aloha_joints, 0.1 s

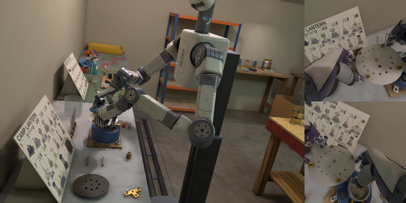R joints 38 20 -62 106 18 -71 70, 504 53 999, -3 34 -94, 99 10 1, 33, tips 14 14 124, 15 80 125, 6 44 74, -10 40 66, -22 39 60. L joints 8 42 -24 121 29 -66 52, 490 196 1000, 4 -33 -94, -99 -10 0, 33, tips 14 -14 125, 15 -80 126, 6 -44 74, -10 -40 66, -21 -39 60. Torso joints 862. Base. Camera 513 1325 1538, -19 -92 -33, -98 14 15
[0.138, 0.735, -0.413, 2.111, 0.501, -1.152, 0.909, 0.34, 0.014, -0.014, 0.125, 0.015, -0.080, 0.126, 0.006, -0.044, 0.074, -0.010, -0.040, 0.066, -0.021, -0.039, 0.060, 0.655, 0.347, -1.090, 1.857, 0.312, -1.242, 1.215, 0.34, 0.014, 0.014, 0.124, 0.015, 0.080, 0.125, 0.006, 0.044, 0.074, -0.010, 0.040, 0.066, -0.022, 0.039, 0.060, 0.862, 0.000, 0.000, 0.000]

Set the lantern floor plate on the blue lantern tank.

[0.178, 0.628, -0.492, 2.156, 0.388, -1.257, 0.965, 0.31, 0.020, -0.016, 0.124, 0.015, -0.078, 0.125, 0.006, -0.044, 0.074, -0.010, -0.040, 0.066, -0.021, -0.039, 0.060, 0.624, 0.472, -1.046, 1.959, 0.371, -1.226, 1.188, 0.31, 0.019, 0.016, 0.124, 0.015, 0.077, 0.125, 0.006, 0.044, 0.074, -0.010, 0.040, 0.066, -0.021, 0.039, 0.059, 0.862, 0.000, 0.000, 0.000]
